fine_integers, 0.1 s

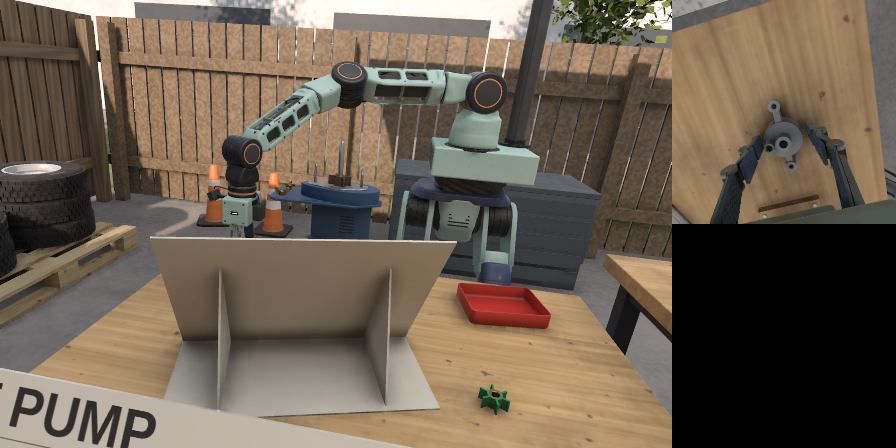R 389 -532 28, 0 0 -100, -100 0 0, 74. Base. Camera 1276 -177 479, -93 -14 -33, -17 98 7
38891,-53192,2788,22200,-22189,14,7419,0,0,0

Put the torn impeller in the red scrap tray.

38888,-53194,3245,22192,-22186,22,7422,17,-7,0
